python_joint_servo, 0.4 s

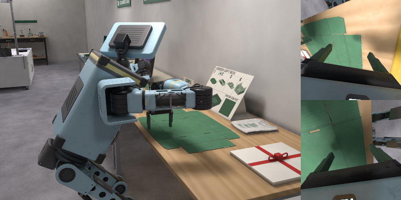R joints 123 21 -94 132 89 -87 21, 318 -48 849, 0 0 -100, -100 0 0, 110. L joints 50 68 1 124 105 -101 22, 384 332 917, 0 -46 -89, 36 83 -43, 110. Torso joints 335. Base. Camera -182 -1409 1404, 30 91 -27, 95 -32 -1
right.servo_j([2.154, 0.373, -1.632, 2.299, 1.555, -1.517, 0.359])
right.gripper.move(0.110)
left.servo_j([0.879, 1.184, 0.020, 2.158, 1.836, -1.756, 0.383])
left.gripper.move(0.110)
torso.move(0.335)
base.move(0.000, 0.000, 0.000)

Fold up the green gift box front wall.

right.servo_j([2.156, 0.374, -1.630, 2.300, 1.558, -1.518, 0.359])
left.servo_j([1.140, 1.071, -0.315, 2.099, 1.793, -1.667, 0.238])
